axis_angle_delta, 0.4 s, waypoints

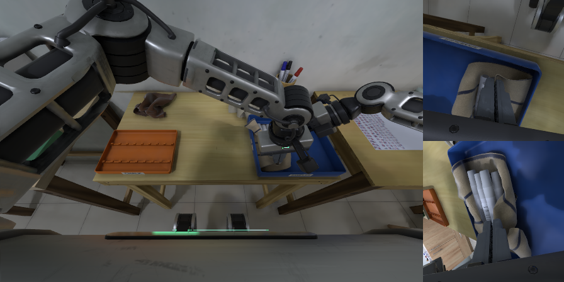R 387 -246 65, 0 69 -72, 0 -72 -69, 2. L 303 -199 60, 0 -26 -97, 0 97 -26, 2. Base. Head 0 56. Camera 111 0 441, 56 0 -83, 0 -100 0

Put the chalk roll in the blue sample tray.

right position: 0.0 0.0 0.0; gripper: 0.3
left position: -0.2 -0.3 -0.4; gripper: 0.5
base: 0.0 0.0 0.0
head: -0.1 -0.1
